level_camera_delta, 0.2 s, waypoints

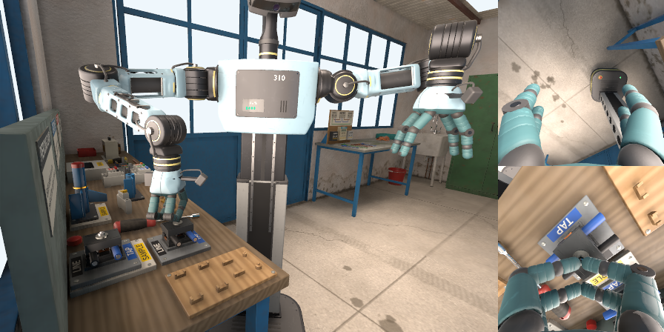R -181 269 544, 0 100 0, -7 0 -100, 0, tips 19 -8 109, 19 8 109, -19 5 107, -19 -6 107. L 401 74 536, 0 100 0, -100 0 5, 112, tips 19 66 131, 19 -66 131, -19 -66 131, -19 66 131. Base. Camera 327, 1 22 98, 100 -3 0

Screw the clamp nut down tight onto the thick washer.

R506500512500579500501t500506495i500490493m500494495r500506495 L500500500500500500500 B500500500
